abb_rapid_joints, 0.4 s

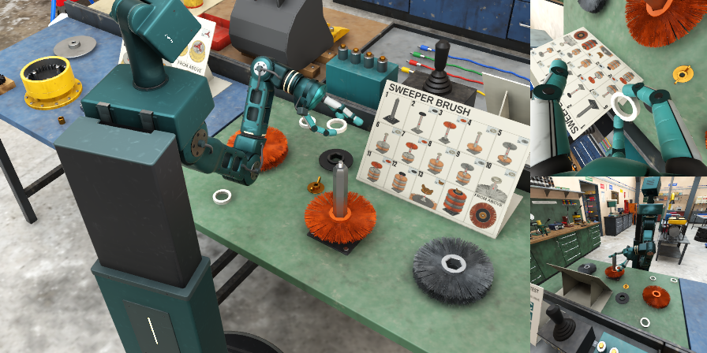R joints 6 35 112 -87 -103 -132, 458 -242 227, 3 -64 -77, 33 74 -59, 90, tips 0 -88 152, 13 8 152, -49 28 154. Torso joints 611. Base. Camera -794 -607 1217, 68 32 -66, 36 -93 -7
MoveAbsJ [6.2,34.6,111.9,-87.2,-102.7,-132.1], vmax, fine, tool0;
g_MoveTo 89.5;
Set_thumb [0.0,-87.6,152.2];
Set_index [13.3,7.7,152.2];
Set_middle [-48.7,28.1,153.9];
Set_torso [610.6];
Set_base [0.0,0.0,0.0];

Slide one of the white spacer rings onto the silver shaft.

MoveAbsJ [13.8,36.3,128.5,-94.0,-103.0,-150.9], vmax, fine, tool0;
g_MoveTo 74.5;
Set_index [8.6,4.6,149.7];
Set_middle [-38.4,22.7,153.7];
Set_base [0.1,0.0,0.0];
